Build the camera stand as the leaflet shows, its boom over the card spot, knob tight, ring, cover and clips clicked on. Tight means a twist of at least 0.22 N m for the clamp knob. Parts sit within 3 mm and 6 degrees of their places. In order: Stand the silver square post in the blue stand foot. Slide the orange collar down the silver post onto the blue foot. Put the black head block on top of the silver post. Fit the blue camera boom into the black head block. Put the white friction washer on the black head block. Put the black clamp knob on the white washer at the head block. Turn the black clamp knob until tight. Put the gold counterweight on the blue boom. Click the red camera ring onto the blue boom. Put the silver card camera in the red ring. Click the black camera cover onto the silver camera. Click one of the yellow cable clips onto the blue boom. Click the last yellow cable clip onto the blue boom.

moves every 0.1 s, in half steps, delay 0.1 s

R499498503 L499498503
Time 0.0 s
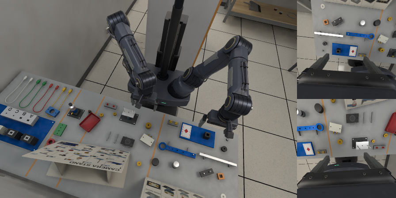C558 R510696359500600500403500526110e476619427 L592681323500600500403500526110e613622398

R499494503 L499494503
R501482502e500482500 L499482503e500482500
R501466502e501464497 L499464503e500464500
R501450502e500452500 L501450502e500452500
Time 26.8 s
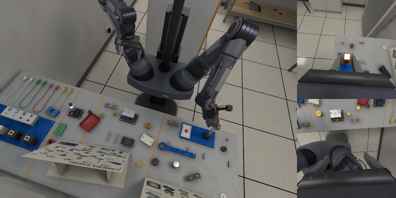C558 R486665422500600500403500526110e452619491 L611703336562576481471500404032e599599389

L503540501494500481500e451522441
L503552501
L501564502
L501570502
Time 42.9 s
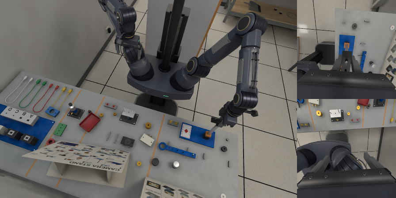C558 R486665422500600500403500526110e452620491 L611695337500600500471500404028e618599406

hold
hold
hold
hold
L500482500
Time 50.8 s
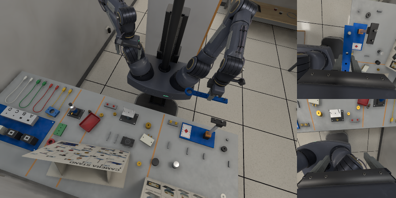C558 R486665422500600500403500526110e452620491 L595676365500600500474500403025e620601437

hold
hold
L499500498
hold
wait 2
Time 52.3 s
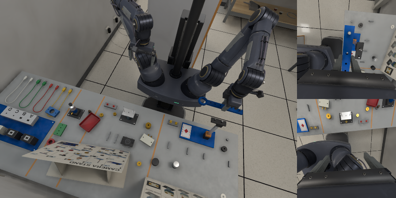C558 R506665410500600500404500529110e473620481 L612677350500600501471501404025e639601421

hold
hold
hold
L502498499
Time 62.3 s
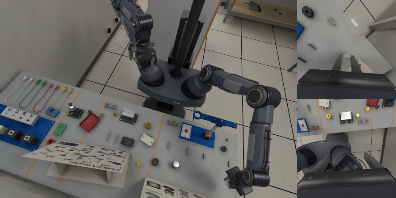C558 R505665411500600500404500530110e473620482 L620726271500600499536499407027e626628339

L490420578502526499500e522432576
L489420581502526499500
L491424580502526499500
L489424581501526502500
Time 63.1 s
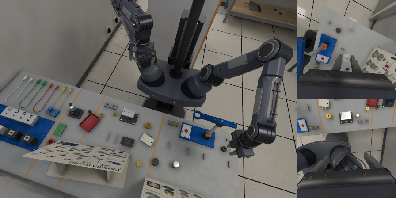C558 R505665411500600500404500530110e473619481 L616695304500600499500499400027e633603373

L486442593503526501500
L486446593503526501500
L489454587501524502500
L490462574500520500500
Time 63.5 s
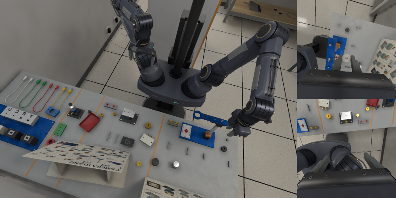C558 R505665411500600500404500529110e473619481 L612681325500600500480500402027e636598398

L494472557502514499500
L496482537502510499500
L497490519
hold
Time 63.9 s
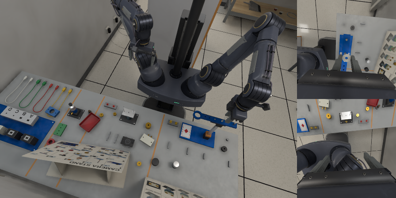C558 R505665411500600500404500530110e473620481 L611676336500600500470500404027e637599407

hold
hold
hold
hold
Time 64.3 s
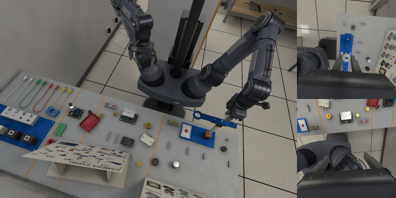C558 R505665411500600500404500529110e473620482 L611676336500600500470500404027e637598407

L502500499
hold
hold
L500500500
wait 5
L499516503
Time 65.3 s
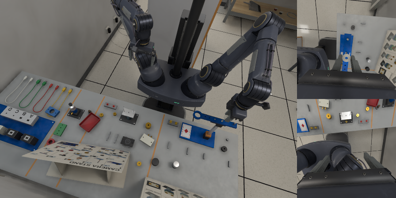C558 R505665411500600500404500529110e473620482 L611676336500600500471500404027e637598407

L497532503499500498500
L497536503
L498530501499500498500
L500522500
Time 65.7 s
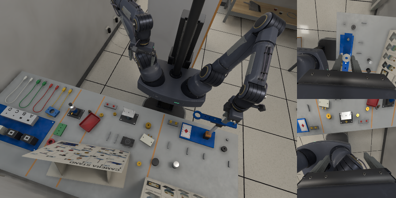C558 R505665411500600500404500529110e473620482 L611683336501600500471500404027e637598405

L500516500
L500514500
L500514500
L501514502
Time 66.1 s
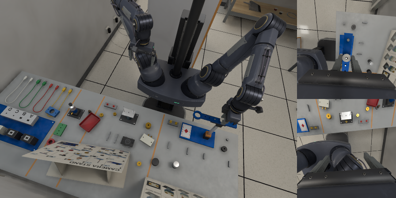C558 R505665411500600500404500529110e473620482 L611686336501600500471500404027e636598404

L501512502
hold
L500502500
hold
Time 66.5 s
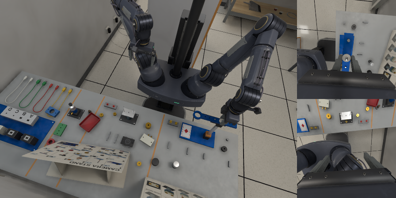C558 R505665411500600500404500529110e473620482 L611688336502600500471500404027e636598403

hold
L500500500500500500515
hold
hold
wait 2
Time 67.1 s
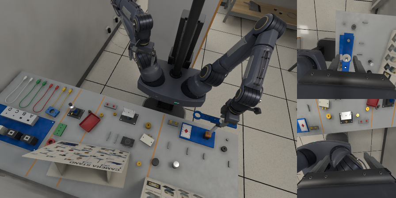C558 R505665411500600500404500529110e473620482 L611688336502600500471500404042e636598403

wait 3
L501482502
L502464499500500500513
L508454494
L518460486500498500500
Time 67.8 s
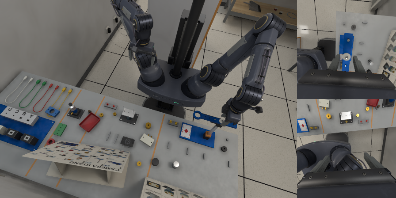C558 R505665411500600500404500529110e473620481 L611683336502600500471500404042e637598405

L542466465502496499500
L565472444502494499500
L580492433502492499500
L583518434504492498500
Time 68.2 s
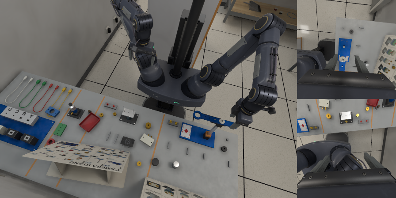C558 R505665411500600500404500530110e473620482 L621677327502600500474501404055e636598400

L577550441504490500500
L566576452503490501500
L551594467502488499500
L536604478502488499500
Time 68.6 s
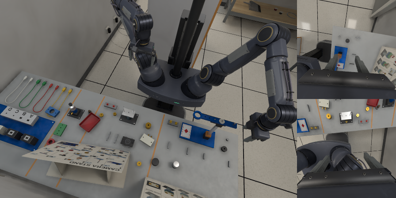C558 R505665411500600500404500529110e473620482 L636689316501600504480504402055e635600384

L519610490502490499500
L511612500502490499500
L503616507504488498500
L496612511502488499500
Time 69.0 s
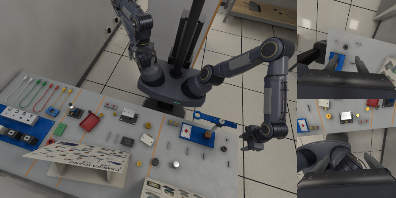C558 R505665411500600500404500529110e473620482 L640712314501600506488506401055e636606370

L491602515502490499500
L488588518503492501500
L487562514501494502500e507526465
L489542511500496500500e506518478
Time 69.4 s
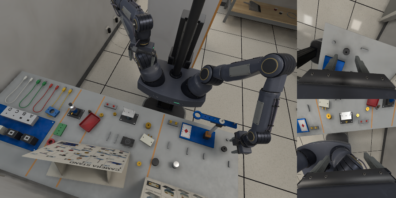C558 R505665411500600500404500529110e473620482 L638732317500600509495509401055e637613359

L494518507
hold
hold
hold
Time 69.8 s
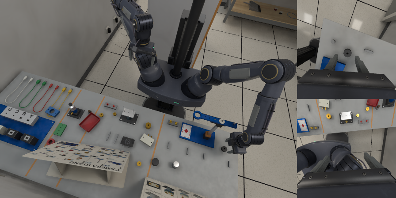C558 R505665411500600500404500529110e473620481 L637736318500600509497509400055e637614358

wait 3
L500514500
L498530501
L499540503
L498542501
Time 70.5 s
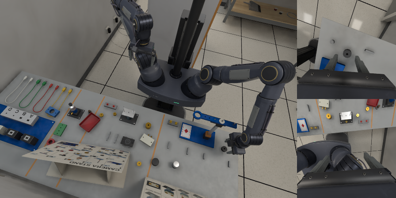C558 R505665411500600500404500529110e473620482 L637740317500600509496509400055e637616354

L500540500
L500532500
L501524502
L501516502
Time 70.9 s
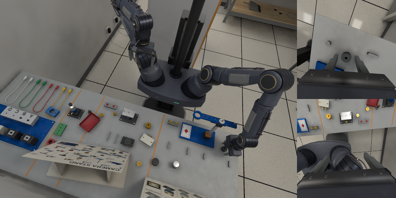C558 R505665411500600500404500529110e473620482 L637747317500600509496509400055e637620350

L501510502
hold
hold
hold
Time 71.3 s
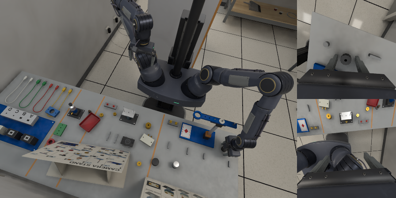C558 R505665411500600500404500529110e473620482 L637750317500600509496509400055e637622348

hold
L499498503
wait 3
L501498502500498500460
L501498502500498500460
L501498502500500500460
hold
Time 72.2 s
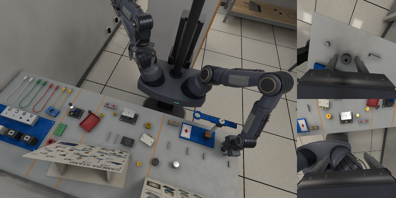C558 R505665411500600500404500529110e473620481 L637750318500600509497509400048e637622348

L499498503500500500460
hold
hold
L500500500
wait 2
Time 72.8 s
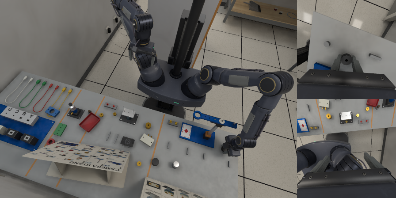C558 R505665411500600500404500529110e473620481 L637750318500600509497509400032e637622348

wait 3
L501480502
L500460500
L503434492498502501500
L506416484
